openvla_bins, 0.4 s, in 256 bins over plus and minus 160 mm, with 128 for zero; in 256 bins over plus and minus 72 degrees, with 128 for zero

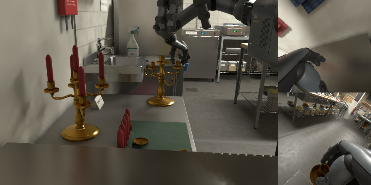R 215 -170 1404, -3 89 46, 98 -6 19, 34, tips 17 22 123, 26 72 124, 6 72 124, -13 40 66. L 94 -141 521, -1 95 30, 86 -15 49, 96, tips 17 13 122, 29 -106 123, 6 -107 125, -18 -107 121. Base. Camera 1280, 1 -95 -30

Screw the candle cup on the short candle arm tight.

128 128 127 128 93 116 90 128 128 128 128 128 128 128 128 128 128 128 128 128 128 128 128 128 128 255 128 128 128 128 128 128 128 128 128 128 128 128 128 128 128
